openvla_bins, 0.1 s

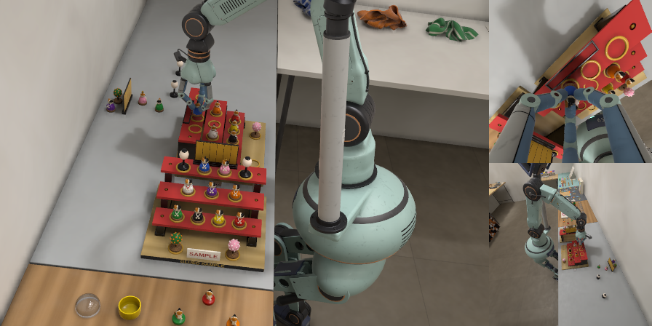R -132 -164 1596, -7 78 63, 97 -10 23, 13, tips 0 -14 146, 13 7 146, -13 8 146. Base. Camera 1808, 11 -77 -63

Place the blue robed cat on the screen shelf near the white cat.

128 129 129 127 125 128 0 128 128 128 128 128 128 128 128 128 128 128 128
